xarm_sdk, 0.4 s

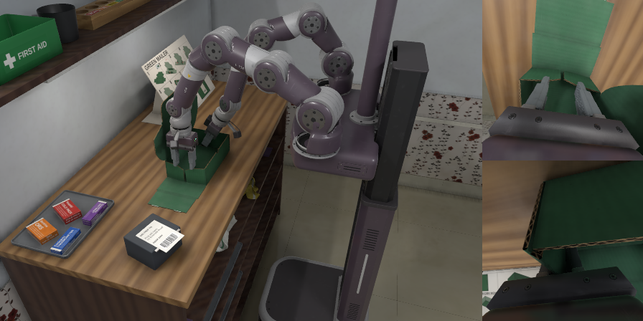R 516 -128 26, 49 -9 -87, 5 100 -7, 17. L 507 109 80, 1 0 -100, 100 -3 1, 51. Base. Camera -23 1165 908, 24 -78 -57, -96 -29 -1
right.set_servo_cartesian([516.2, -127.8, 26.1, -175.3, 29.4, 179.2])
right.set_gripper_position(150)
left.set_servo_cartesian([507.3, 109.2, 80.3, 179.5, -0.2, 88.5])
left.set_gripper_position(462)
base.move(0.0, 0.0, 0.0)

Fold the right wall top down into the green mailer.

right.set_servo_cartesian([515.9, -128.1, 12.2, -174.4, 29.8, 179.0])
right.set_gripper_position(124)
left.set_servo_cartesian([507.2, 109.9, 73.5, 180.0, -0.1, 88.4])
left.set_gripper_position(473)
base.move(0.1, -0.2, 0.0)
